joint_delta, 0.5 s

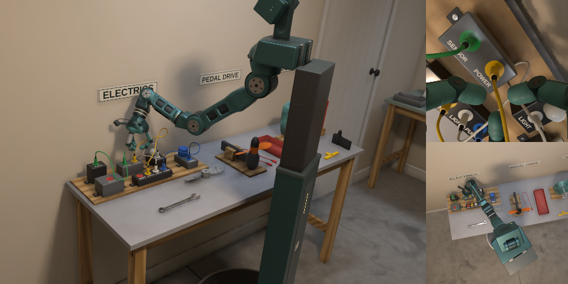R joints -2 42 69 42 -105 103, 593 89 920, 2 0 -100, 3 -100 0, 25, tips 0 -21 136, 18 10 137, -18 11 137. Torso joints 689. Base. Camera -481 1516 1773, 40 -82 -41, -88 -47 9

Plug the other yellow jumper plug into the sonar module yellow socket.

R575334879463429349499t500499501i501500500m501500500
